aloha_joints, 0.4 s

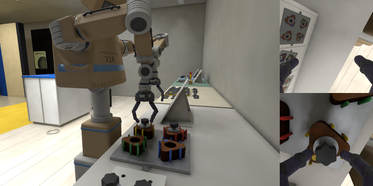R joints 103 -1 -126 111 -52 1 -1, 294 -95 93, -1 0 -100, -95 -31 1, 49, tips 0 -33 146, 0 33 147. L joints 105 21 -118 129 -64 -3 -143, 277 185 135, 0 0 -100, -92 -40 0, 102, tips 0 60 146, 0 -59 147. Torso joints 619. Base. Camera 484 -810 352, -28 94 -17, 96 29 0
[1.834, 0.373, -2.061, 2.256, -1.113, -0.054, -2.492, 0.81, 0.000, 0.060, 0.146, 0.000, -0.059, 0.147, 1.804, -0.010, -2.200, 1.931, -0.900, 0.011, -0.020, 0.39, 0.000, -0.033, 0.146, 0.000, 0.033, 0.147, 0.619, 0.000, 0.000, 0.000]

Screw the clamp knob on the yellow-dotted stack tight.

[1.833, 0.373, -2.061, 2.255, -1.113, -0.055, -2.492, 0.81, 0.000, 0.060, 0.146, 0.000, -0.060, 0.147, 1.854, -0.050, -2.270, 1.937, -0.812, 0.035, -0.911, 0.39, 0.000, -0.033, 0.146, 0.000, 0.033, 0.147, 0.619, 0.000, 0.000, 0.000]
